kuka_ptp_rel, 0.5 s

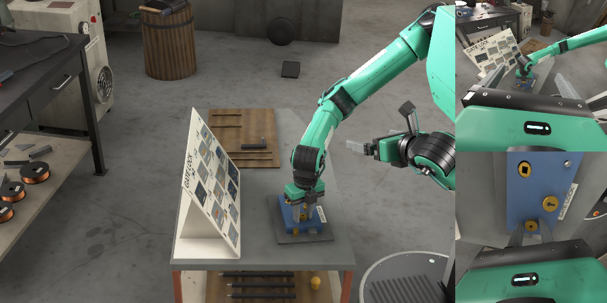R joints 51 2 -67 73 -134 95 135, 580 72 53, 0 0 -100, -96 -28 0, 34. L joints 23 57 4 118 117 -74 141, 497 285 449, 25 -89 -37, -97 -26 -4, 110. Torso joints 733. Base. Camera 996 1310 1152, -13 -82 -56, -99 16 -1

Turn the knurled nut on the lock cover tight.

R: PTP_REL {A1 6.44, A2 2.26, A3 -10.02, A4 0.39, A5 9.47, A6 -5.93, A7 -55.79}
